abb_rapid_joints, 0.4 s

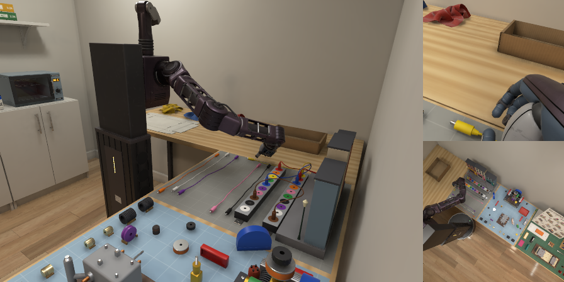R joints -49 59 40 74 123 -68 -47, 249 -495 31, -4 52 -85, 100 8 0, 8, tips 14 25 90, 15 54 92, 5 37 62, -8 34 55, -18 33 50. Torso joints 663. Base. Camera -732 -964 490, 75 56 -35, 61 -79 3
MoveAbsJ [-48.8,58.8,40.5,74.1,123.3,-67.5,-47.4], vmax, fine, tool0;
g_MoveTo 8.3;
Set_thumb [14.4,24.5,90.4];
Set_index [14.6,54.2,91.7];
Set_middle [5.1,36.6,62.2];
Set_ring [-8.4,33.6,55.4];
Set_little [-17.7,32.6,49.9];
Set_torso [662.5];
Set_base [0.0,0.0,0.0];

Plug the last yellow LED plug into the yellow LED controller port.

MoveAbsJ [-48.7,56.0,38.3,78.6,121.2,-64.3,-46.8], vmax, fine, tool0;
g_MoveTo 8.2;
Set_thumb [14.6,25.0,90.5];
Set_index [14.4,53.8,91.6];
Set_middle [5.1,36.5,62.0];
Set_ring [-8.5,33.6,54.7];
Set_little [-17.1,32.7,49.2];
